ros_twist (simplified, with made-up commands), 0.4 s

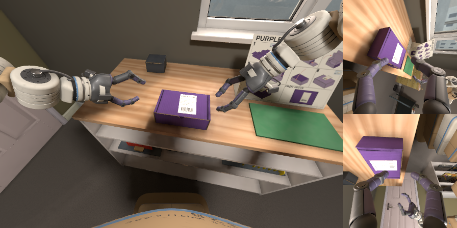R 416 -165 176, 9 52 -85, -98 18 0, 51, tips 0 -34 146, 0 33 147. L 446 112 195, 55 -68 -48, 22 -43 87, 51, tips 0 34 147, 0 -34 146. Base. Head 0 50. Camera 110 0 473, 64 0 -77, 0 -100 0

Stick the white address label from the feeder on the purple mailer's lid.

finished: true
